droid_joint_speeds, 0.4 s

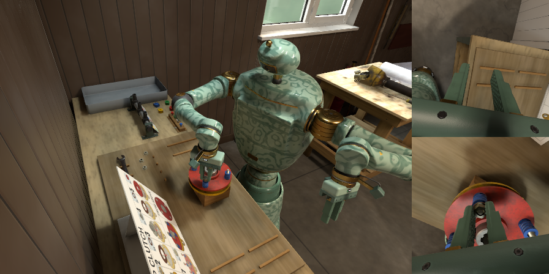R joints 100 6 -78 78 131 -127 -89, 517 12 172, 0 0 -100, 43 -90 0, 16. L joints 97 89 -66 132 127 -121 -27, 399 412 220, 30 15 -94, 91 -35 24, 32. Torso joints 265. Base. Camera 988 414 832, -60 -52 -61, -69 72 5

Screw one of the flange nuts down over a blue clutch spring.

[0.33, 0.02, -0.47, -0.01, 0.11, 0.51, 1.89, 0.93, 0.00, 0.00, 0.00, 0.00, 0.00, 0.00, 0.00, 0.71, 0.000, 0.000, 0.000, 0.000]
